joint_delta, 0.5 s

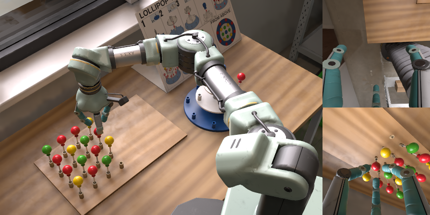R joints 84 56 -86 86 -128 107 110, 529 -388 890, -1 0 -100, 41 91 0, 34, tips 0 -25 147, 21 12 146, -22 12 146. L joints 116 41 -90 113 -107 121 -58, 415 181 1102, 0 0 -100, 0 -100 0, 142, tips 0 82 147, 71 -41 147, -71 -41 147. Torso joints 339. Base. Camera 87 348 1887, 21 -64 -74, -95 -31 0

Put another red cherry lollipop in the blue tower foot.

R482496504493499480506501t500500500i500500500m501499500 L500500500499500500500500 B500500500
